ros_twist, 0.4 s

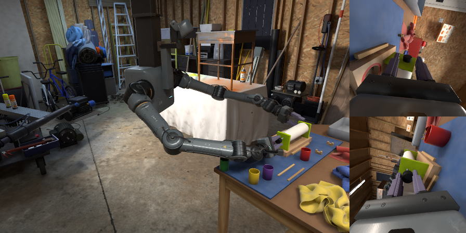R 737 -65 93, 47 88 0, 37 -20 -91, 28. L 845 206 101, 85 -46 -26, 23 -12 97, 44. Base. Camera 714 -1171 613, -41 84 -35, 90 42 -4

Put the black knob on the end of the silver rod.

right_twist: {linear: {x: 0.011, y: 0.022, z: 0.000}, angular: {x: 0.00, y: 0.00, z: -0.02}}
right_gripper: {position: 0.000}
left_twist: {linear: {x: 0.061, y: -0.033, z: -0.020}, angular: {x: 0.01, y: 0.00, z: 0.00}}
left_gripper: {position: 0.044}
cmd_vel: {linear: {x: 0.000, y: 0.000}, angular: {z: 0.000}}
